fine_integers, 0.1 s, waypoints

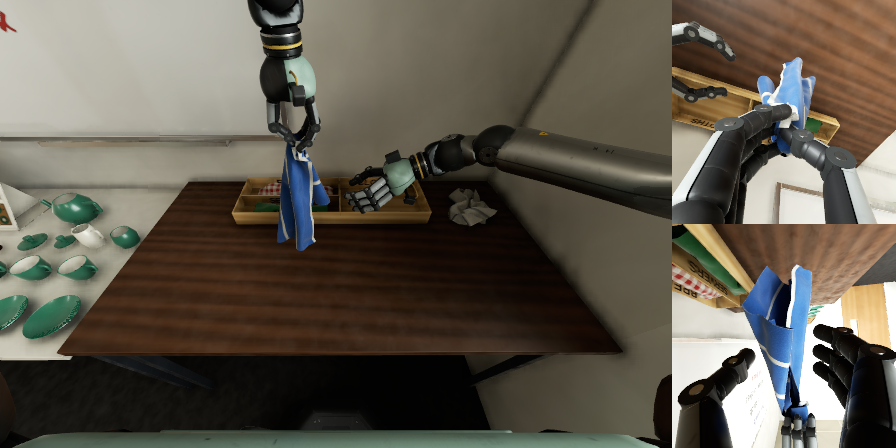R 593 -49 263, 5 88 -47, -100 5 0, 61, tips 0 -40 145, 23 39 146, 0 38 147, -23 39 147. L 582 79 403, 9 0 -100, -25 97 -3, 0, tips 0 5 142, 23 -2 143, 0 -14 148, -23 -5 145. Base. Head 0 46. Camera 136 -1 616, 69 0 -72, 0 -100 0
59336,-4890,26345,-15121,15983,9057,6105,0,-4032,14507,2303,3855,14636,0,3843,14669,-2303,3913,14664,58215,7930,40316,-3859,30300,-235,45,0,462,14219,2303,-164,14345,0,-1354,14767,-2303,-473,14472,0,0,0,2,7994

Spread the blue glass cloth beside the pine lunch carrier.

59937,-2683,25847,-15241,15833,9166,5970,0,-3987,14503,2303,3820,14642,0,3783,14666,-2303,3943,14667,58147,7969,40336,-3674,30319,-132,0,0,-479,13727,2303,-88,14308,0,-119,14317,-2303,-148,14341,28,37,3,40,7955
